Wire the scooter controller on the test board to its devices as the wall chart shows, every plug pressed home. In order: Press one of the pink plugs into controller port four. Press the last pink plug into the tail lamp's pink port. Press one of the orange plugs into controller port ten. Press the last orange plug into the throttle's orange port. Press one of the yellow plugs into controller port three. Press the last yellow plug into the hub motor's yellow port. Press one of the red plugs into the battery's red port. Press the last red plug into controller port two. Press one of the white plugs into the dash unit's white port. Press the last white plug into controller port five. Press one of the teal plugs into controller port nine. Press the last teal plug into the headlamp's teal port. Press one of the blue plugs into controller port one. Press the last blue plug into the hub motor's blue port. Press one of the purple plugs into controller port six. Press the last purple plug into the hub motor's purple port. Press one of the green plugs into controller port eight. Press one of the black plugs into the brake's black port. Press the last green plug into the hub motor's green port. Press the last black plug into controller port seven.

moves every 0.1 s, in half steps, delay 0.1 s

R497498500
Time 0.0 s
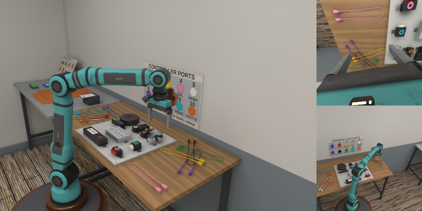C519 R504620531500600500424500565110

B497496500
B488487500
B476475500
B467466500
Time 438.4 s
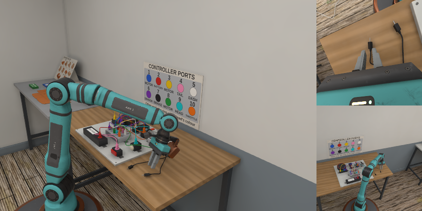C519 R495665504464591479449500586027

R488544497486526529500
R481544494487524527500
R477538493490518520500
R477528492494512513500
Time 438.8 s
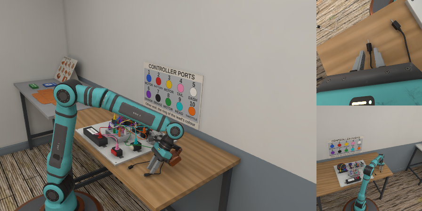C519 R494671504450583478459500591027

R483520495
hold
R494504500
hold
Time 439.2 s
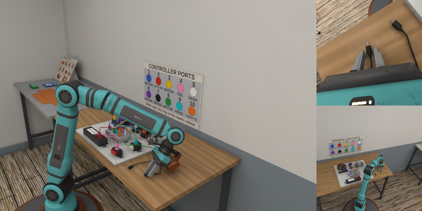C519 R492675503446581478463500593027

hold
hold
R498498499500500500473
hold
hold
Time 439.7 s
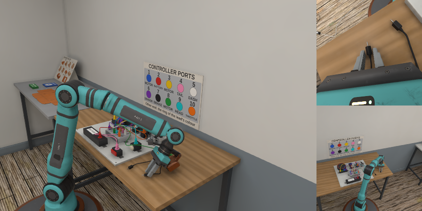C519 R491675503445581478463500593017

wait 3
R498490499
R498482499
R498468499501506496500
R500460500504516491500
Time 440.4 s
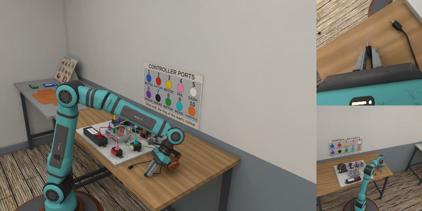C519 R492674503445581478463500593017

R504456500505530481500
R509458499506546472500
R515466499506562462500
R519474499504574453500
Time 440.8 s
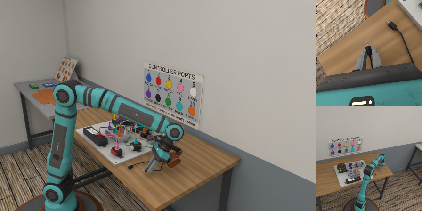C519 R492669503449585486474500597017

R521480498499582447500
R522482496494586443500
R522482495488588444500
R523484495484588446500
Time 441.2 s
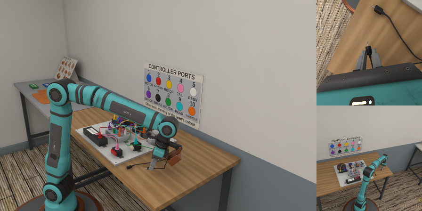C519 R496665503474596504520501598017

R523484494476588448500
R523484493472588451500
R521482493464588454500
R521482492460588457500
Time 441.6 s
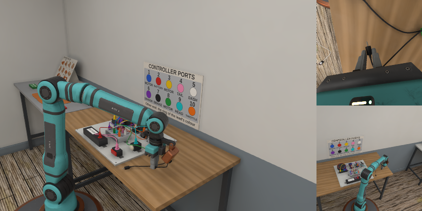C519 R500663502501600498562501578017

R520482493454588463500
R521482492450586469500
R520482492447586475500
R518482492447586481500
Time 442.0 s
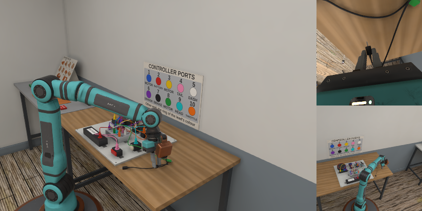C519 R503661500512595471591501542017

R518482492445588487500
R521482493444586493500
R527482494447574500500
R538482495452558502500
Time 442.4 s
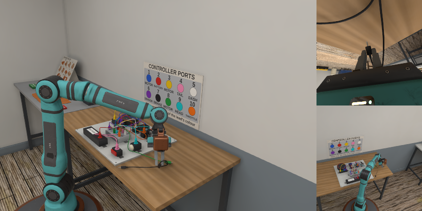C519 R506659499501585447600501503017

R558486498462528505500
R577490503472500504500
R599492506484470501500
R614494509492448500500
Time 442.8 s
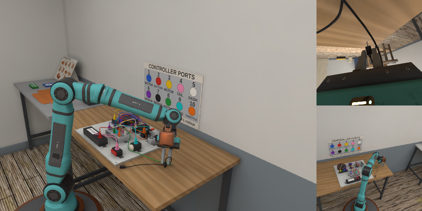C519 R514657499487571431598500481017

R621496514496434499500
R624496521498428498500
R624496532500426498500
R620496543500426498500
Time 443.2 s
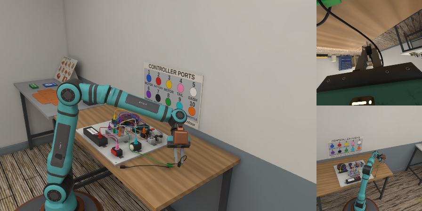C519 R531657501506568427600501509017

R616496556500428498500
R612498568501430498500
R606496576501432498500
R600496583501432498500
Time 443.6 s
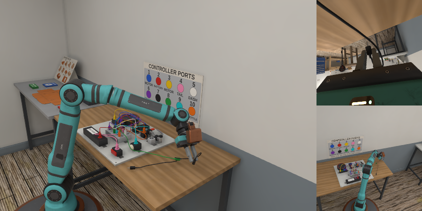C519 R552657509535568436588501548017

R590494590501432498500
R581496599501432498500
R571496607501432498500
R563496614501432499500
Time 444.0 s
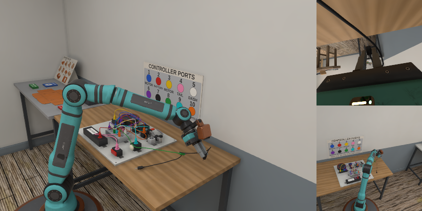C519 R564657521552568449569501572017

R554494618502434499500
R546494621502434499500
R532492624501436497500
R520492627501436497500
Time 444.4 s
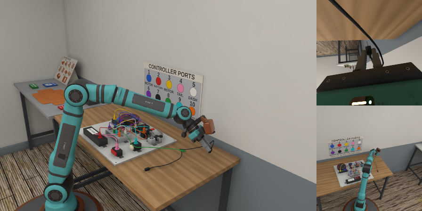C519 R574657540567569472538501593017

R504490630501438497500
R493490628501438498500
R486488621502444500500
R483490608502450500500
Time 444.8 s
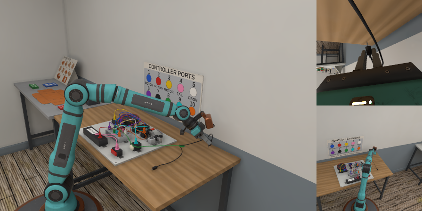C519 R576657557572568492511501599017

R485490585502460500500
R488494562502470498500
R491494535
hold
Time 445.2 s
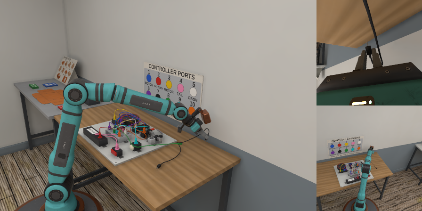C519 R574656572572568510486501599017

hold
hold
R498496502
hold
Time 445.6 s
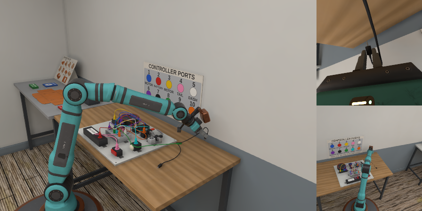C519 R573656574572568512484500599017

hold
hold
R493494507500496500500
R487492516500490500500
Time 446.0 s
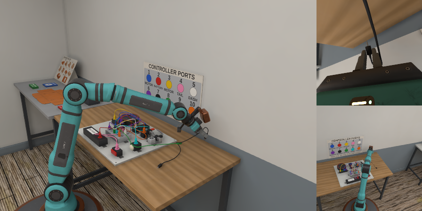C519 R573656574572568512484500599017

R477488531500480500500
R467484547500472498500
R455482562502462498500
R445478573503454497500
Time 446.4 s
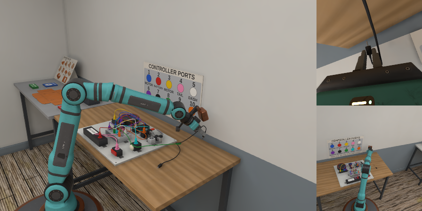C519 R571654579571568519474500597017

R435478579503448497500
R427478578503444497500
R420480574503440497500
R414480570505440496500
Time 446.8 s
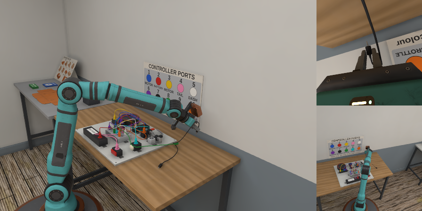C519 R561652590565567537450500587017

R410480561505438496500
R406482552506438495500
R402482539507438495500
R398484527507440496500
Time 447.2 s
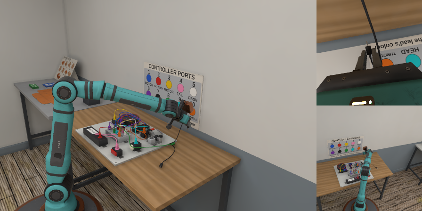C519 R548650599551565556426500567017

R393484516507440496500
R389486506508442497500
R387486496510442497500
R389488489510444497500
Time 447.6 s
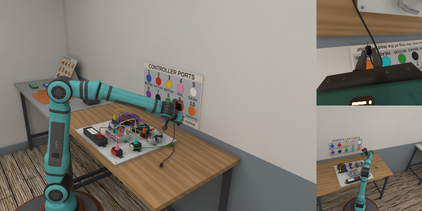C519 R533648602534561572409501542017

R391490478513446499500
R396492467513446500500
R398494456515448500500
R401498450516450499500
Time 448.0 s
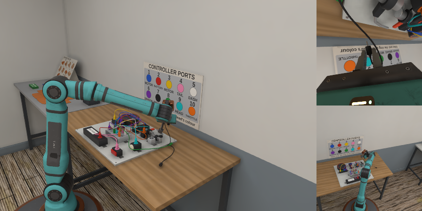C519 R517647599513556582401500515017

R405500447516452500500
R409504445514456501500
R416510446510460502500
R427516448508466502500
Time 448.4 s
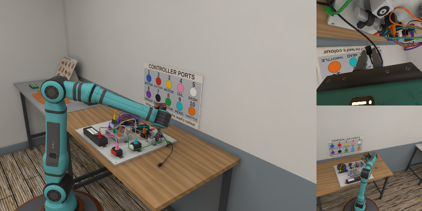C519 R503647591493550587400501492017

R441526455504472502500
R455532463502480502500
R468536474500486502500
R479534483
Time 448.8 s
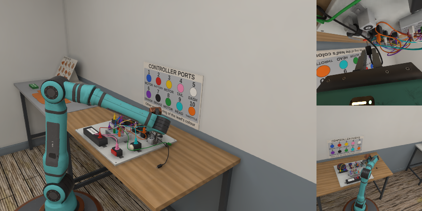C519 R494652584480547586403501477017

R488528491
R493520496
R497510497500498500500
R496504499
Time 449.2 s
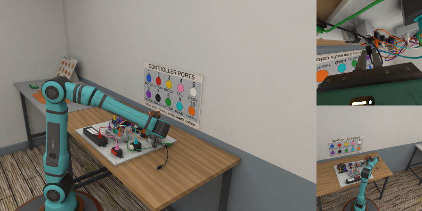C519 R493656583478547585403500476017

hold
hold
hold
hold
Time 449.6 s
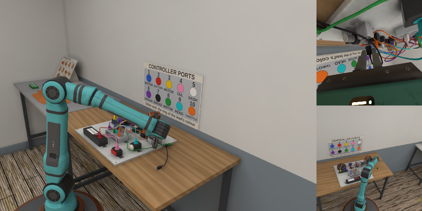C519 R493656583478547585403500475017

hold
hold
R499500496502500501500
R498504491
R498510491504500501500
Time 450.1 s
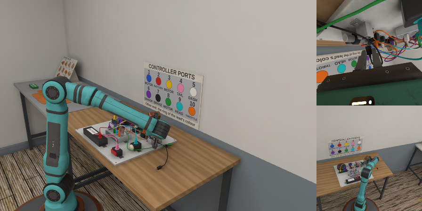C519 R493656583478547585403500475017

R498514493
R499514496
R499512498
R498508499
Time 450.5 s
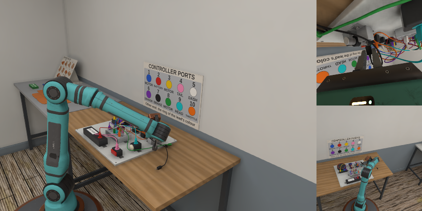C519 R493658582478546586403500475017

hold
hold
hold
R498504499
R498508499
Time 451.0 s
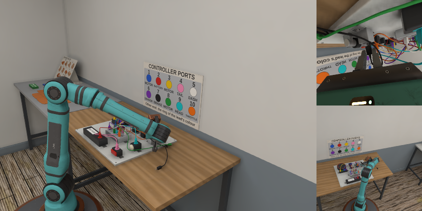C519 R493659582477545586403500475017

R498516499
R498518499
R498520499
R498520499
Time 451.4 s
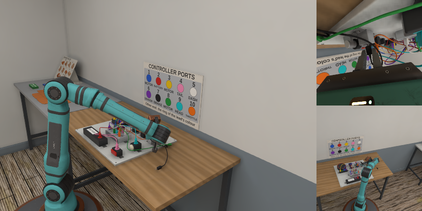C519 R493660582478544587403500475017

R498516499
hold
R498508499
R498504499
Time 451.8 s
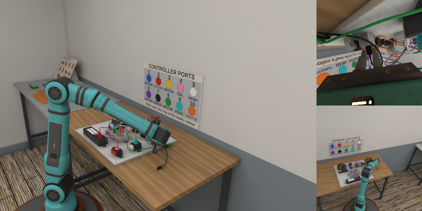C519 R493661582478544587403500475017

R498500499
R498496499
hold
hold
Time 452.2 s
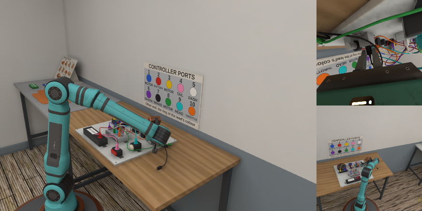C519 R493661582477544587403500475017

hold
R496494499500500500510
hold
R497492495
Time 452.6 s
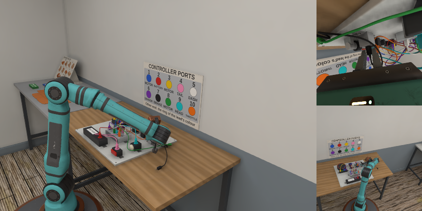C519 R493661582477545586403500475027

R501490488
R506476470498502499500
R511456451496508499492
R517428436488518497500
